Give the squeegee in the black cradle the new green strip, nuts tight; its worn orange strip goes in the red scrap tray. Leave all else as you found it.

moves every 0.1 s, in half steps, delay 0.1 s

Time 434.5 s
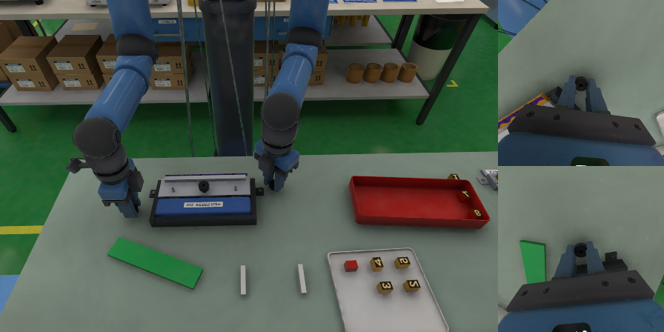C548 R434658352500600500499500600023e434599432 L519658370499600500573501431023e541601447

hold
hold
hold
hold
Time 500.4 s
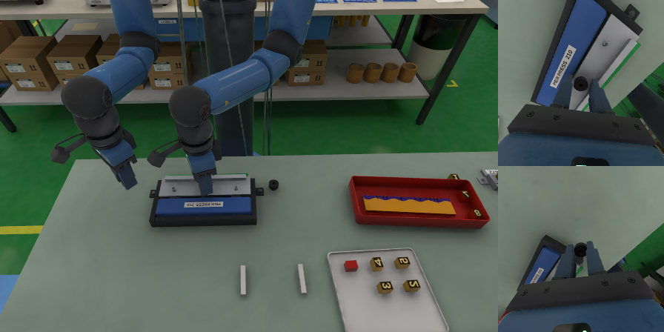C548 R433642361501600500428500569023e434600440 L477648362500600500458500591025e525596426

hold
hold
hold
L501500502500552500500
L501500502500600500500
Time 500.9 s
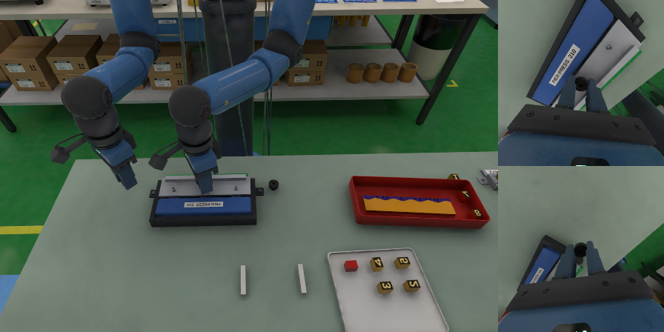C548 R433642361501600500428500569023e434600440 L477648362500600500456500590023e525596426

L501500502500616500500
L501500502500618500500
L501500502500620500500
L501500502500620500500
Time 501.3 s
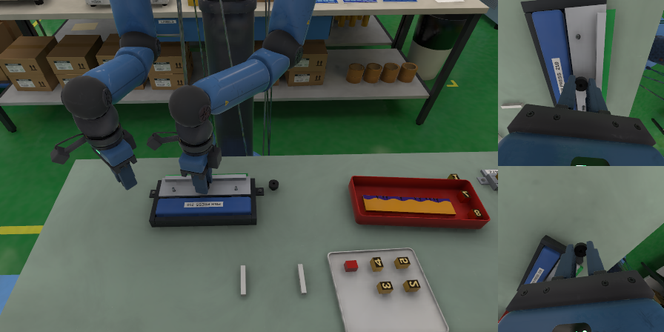C548 R433642361501600500428500569023e434600440 L477648362500600500545500589023e525596426

L501500502500618500500
L501500502500618500500
L501500502500618500500
L501500502500618500500
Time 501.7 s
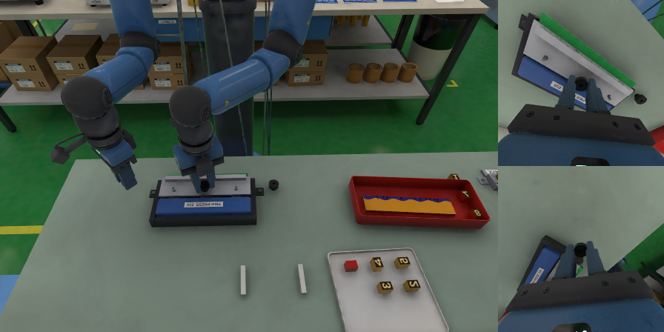C548 R433642361501600500428500569023e434600440 L477648362500600500595500531023e525596426

L501500502500618500500
L501500502500620500500
L501500502500620500500
L501500502499618498500
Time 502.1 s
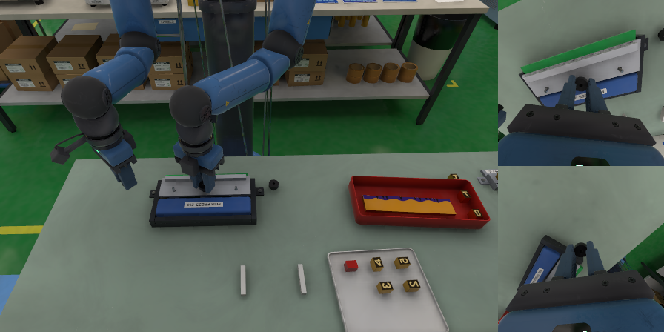C548 R433642361501600500428500569023e434600440 L477648362499600500577501436023e525596426

L501500502499618498500
L501500502499618498500
L501500502499618498500
L501500502499620498500
